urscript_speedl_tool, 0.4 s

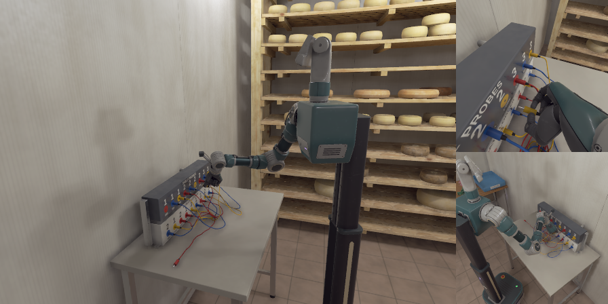R -136 579 1367, -51 86 -4, 32 24 92, 2, tips 17 34 106, 19 57 108, 6 44 65, -10 43 57, -22 41 52. Base. Camera 733, -1 27 96, 100 2 0

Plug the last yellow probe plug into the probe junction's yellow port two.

speedl(in_tool([0.040, 0.002, 0.021, -0.05, -0.22, 0.10]), a=5)
rq_move(255)
set_thumb([0.000, 0.000, 0.000])
set_index([0.000, 0.000, 0.000])
set_middle([0.000, 0.000, 0.000])
set_ring([0.000, 0.000, 0.000])
set_little([0.000, 0.000, 0.000])
set_base([0.000, 0.000, 0.000])
